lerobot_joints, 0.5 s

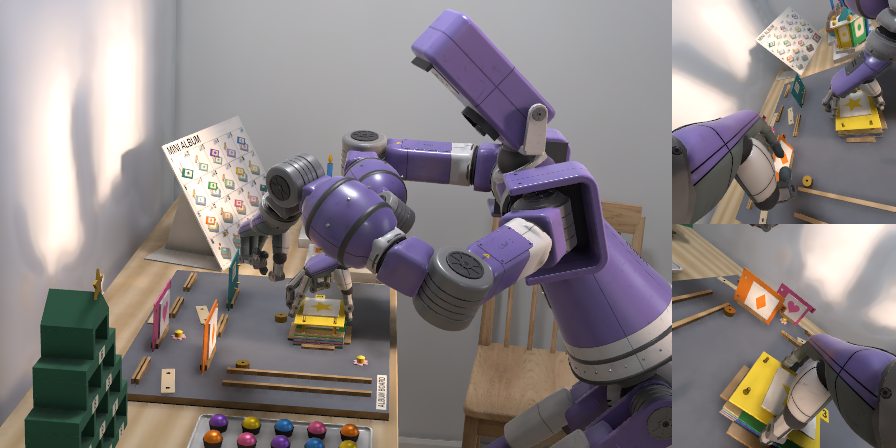R joints 124 12 -99 120 48 -94 107, 450 69 62, 6 0 -100, 100 4 6, 87, tips 14 -5 124, 23 98 127, 6 96 126, -10 43 56. L joints 107 63 -53 98 99 -80 -21, 534 252 184, 0 1 -100, -58 82 1, 7, tips 18 -31 107, 18 -63 108, 7 -43 74, -10 -40 66. Torso joints 328. Base. Camera 365 1854 763, 4 -96 -28, -100 -5 6
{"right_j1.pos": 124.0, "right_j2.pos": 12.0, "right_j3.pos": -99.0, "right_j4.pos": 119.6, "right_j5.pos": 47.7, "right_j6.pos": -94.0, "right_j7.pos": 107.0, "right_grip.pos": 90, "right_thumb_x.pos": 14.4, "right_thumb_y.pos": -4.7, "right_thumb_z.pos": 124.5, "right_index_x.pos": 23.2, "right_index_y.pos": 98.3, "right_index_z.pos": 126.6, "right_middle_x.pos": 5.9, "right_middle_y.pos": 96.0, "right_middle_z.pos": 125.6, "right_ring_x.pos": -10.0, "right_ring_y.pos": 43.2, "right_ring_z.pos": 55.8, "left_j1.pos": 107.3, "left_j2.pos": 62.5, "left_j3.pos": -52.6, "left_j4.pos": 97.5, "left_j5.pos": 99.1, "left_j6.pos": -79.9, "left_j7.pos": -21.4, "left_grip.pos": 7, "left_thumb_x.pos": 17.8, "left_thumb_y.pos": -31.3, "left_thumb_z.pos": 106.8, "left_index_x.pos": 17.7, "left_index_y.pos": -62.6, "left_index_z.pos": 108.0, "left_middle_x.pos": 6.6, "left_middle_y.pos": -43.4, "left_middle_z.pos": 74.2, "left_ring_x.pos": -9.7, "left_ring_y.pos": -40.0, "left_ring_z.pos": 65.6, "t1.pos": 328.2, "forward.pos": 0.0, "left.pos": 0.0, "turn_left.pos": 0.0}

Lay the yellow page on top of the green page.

{"right_j1.pos": 122.0, "right_j2.pos": 12.3, "right_j3.pos": -100.8, "right_j4.pos": 120.2, "right_j5.pos": 43.8, "right_j6.pos": -93.2, "right_j7.pos": 108.7, "right_grip.pos": 75, "right_thumb_x.pos": 14.2, "right_thumb_y.pos": 4.1, "right_thumb_z.pos": 125.8, "right_index_x.pos": 23.2, "right_index_y.pos": 97.6, "right_index_z.pos": 127.2, "right_middle_x.pos": 5.9, "right_middle_y.pos": 89.4, "right_middle_z.pos": 125.3, "right_ring_x.pos": -10.0, "right_ring_y.pos": 43.2, "right_ring_z.pos": 55.8, "left_j1.pos": 107.3, "left_j2.pos": 62.5, "left_j3.pos": -52.6, "left_j4.pos": 97.5, "left_j5.pos": 99.1, "left_j6.pos": -79.9, "left_j7.pos": -21.4, "left_grip.pos": 7, "left_thumb_x.pos": 17.7, "left_thumb_y.pos": -31.4, "left_thumb_z.pos": 106.8, "left_index_x.pos": 17.6, "left_index_y.pos": -62.8, "left_index_z.pos": 107.4, "left_middle_x.pos": 6.5, "left_middle_y.pos": -43.5, "left_middle_z.pos": 74.4, "left_ring_x.pos": -9.8, "left_ring_y.pos": -40.3, "left_ring_z.pos": 65.3, "t1.pos": 328.2, "forward.pos": -0.1, "left.pos": 0.0, "turn_left.pos": 0.0}
